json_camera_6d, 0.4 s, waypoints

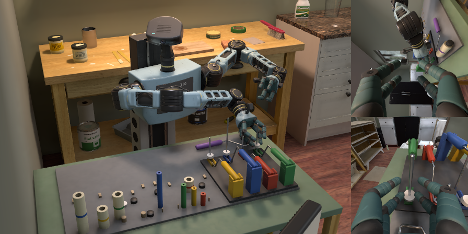R 328 91 1699, 37 77 -52, -91 20 -36, 32, tips 19 -24 131, 19 24 131, -19 18 134, -19 -19 134. L 391 -107 1865, -48 42 -77, 0 88 48, 34, tips 18 26 131, 19 -25 130, -19 -25 131, -19 25 131. Base. Camera 950, -1 -89 -46
{"right": {"position": [0.328, 0.091, 1.699], "rotation": [0.174, -0.602, -0.779, -0.913, 0.198, -0.356], "gripper": 0.032, "thumb": [0.019, -0.024, 0.131], "index": [0.019, 0.024, 0.131], "middle": [-0.019, 0.018, 0.134], "ring": [-0.019, -0.019, 0.134]}, "left": {"position": [0.391, -0.107, 1.865], "rotation": [-0.878, -0.224, 0.423, 0.005, 0.880, 0.476], "gripper": 0.034, "thumb": [0.018, 0.026, 0.131], "index": [0.019, -0.025, 0.130], "middle": [-0.019, -0.025, 0.131], "ring": [-0.019, 0.025, 0.131]}, "base": [0.000, 0.000, 0.000]}

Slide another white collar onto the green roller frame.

{"right": {"position": [0.328, 0.097, 1.702], "rotation": [0.175, -0.601, -0.780, -0.913, 0.198, -0.357], "gripper": 0.032, "thumb": [0.019, -0.024, 0.131], "index": [0.019, 0.024, 0.131], "middle": [-0.019, 0.008, 0.131], "ring": [-0.019, -0.009, 0.131]}, "left": {"position": [0.391, -0.107, 1.864], "rotation": [-0.878, -0.224, 0.423, 0.005, 0.880, 0.476], "gripper": 0.035, "thumb": [0.018, 0.026, 0.131], "index": [0.019, -0.025, 0.130], "middle": [-0.019, -0.025, 0.131], "ring": [-0.019, 0.025, 0.131]}, "base": [0.000, 0.000, 0.000]}
